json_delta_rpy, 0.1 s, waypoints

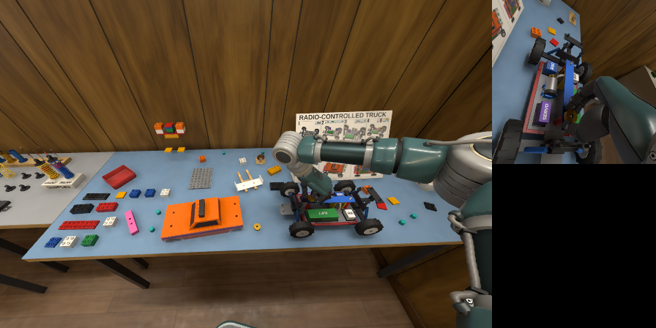R 512 -135 934, 0 -3 -100, -8 -100 3, 16, tips 16 29 124, 23 60 126, 7 61 125, -10 43 56, -22 42 51. Base. Camera 136 14 1392, 72 16 -67, 21 -98 0

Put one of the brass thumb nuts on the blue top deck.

{"arm": {"position": {"x": 0.0, "y": 0.8, "z": -0.4}, "rotation": {"roll": 0.1, "pitch": -0.1, "yaw": 0.4}, "grip": 0.01, "thumb": {"thumb_x": 0.5, "thumb_y": 5.2, "thumb_z": -1.5}, "index": {"index_x": -0.6, "index_y": -3.7, "index_z": -1.3}, "middle": {"middle_x": -0.2, "middle_y": -3.6, "middle_z": -1.5}, "ring": {"ring_x": -0.3, "ring_y": -0.6, "ring_z": 0.5}, "little": {"little_x": 1.1, "little_y": -1.8, "little_z": 1.8}}, "base": {"forward": 0.5, "left": -0.6, "turn_left": 0.0}}
